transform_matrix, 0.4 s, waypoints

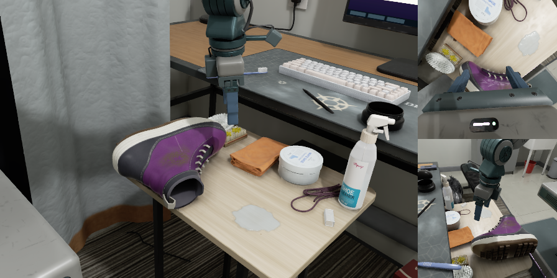R 15 628 724, 4 13 -99, 74 -67 -6, 82. Camera 480 76 1040, -60 64 -48, 71 71 5
matrix: 0.668 0.743 0.037 0.015 0.734 -0.667 0.127 0.628 0.119 -0.058 -0.991 0.724; gripper: 0.082

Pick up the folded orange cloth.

matrix: 0.352 0.936 0.016 0.030 0.918 -0.348 0.191 0.662 0.185 -0.053 -0.981 0.711; gripper: 0.074
